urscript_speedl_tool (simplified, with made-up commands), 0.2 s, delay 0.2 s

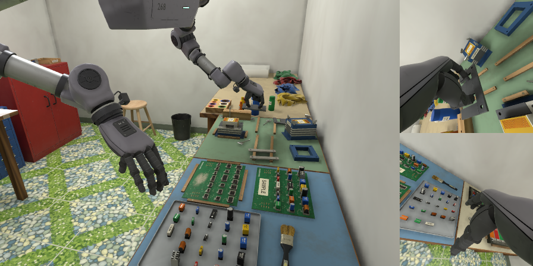R -136 316 497, 0 100 0, 86 0 -52, 96, tips 15 -12 123, 26 105 124, 5 106 125, -16 106 122, -40 102 103. L 258 394 1229, 6 93 36, -100 3 7, 19, tips 14 -24 124, 23 -70 126, 5 -45 63, -12 -43 56, -28 -40 51. Base. Camera 1316, -1 40 92, 100 2 0

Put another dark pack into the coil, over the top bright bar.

right: speedl(in_tool([0.000, 0.000, 0.000, 0.00, 0.00, 0.00]), a=5)
right: rq_move(0)
right: set_thumb([0.000, 0.000, 0.000])
right: set_index([0.000, 0.000, 0.000])
right: set_middle([0.000, 0.000, 0.000])
right: set_ring([0.000, 0.000, 0.000])
right: set_little([0.000, 0.000, 0.000])
left: speedl(in_tool([0.142, 0.190, -0.038, 0.06, 0.03, 0.05]), a=5)
left: rq_move(245)
left: set_thumb([0.000, 0.000, 0.000])
left: set_index([0.000, 0.000, 0.000])
left: set_middle([0.000, 0.000, 0.000])
left: set_ring([0.000, 0.000, 0.000])
left: set_little([0.000, 0.000, 0.000])
set_base([0.000, 0.000, 0.00])
